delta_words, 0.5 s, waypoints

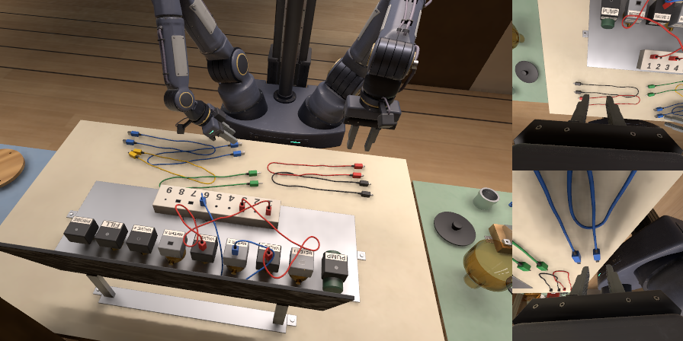R -57 746 800, 64 75 15, -23 0 97, 31. L 263 548 568, 0 100 -1, -99 0 15, 31. Base. Camera 797, 2 75 66, 100 -3 0

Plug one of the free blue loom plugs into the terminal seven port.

R left 1 down 30 away 1 tipaway 0 L right 1 open 1 B500500500
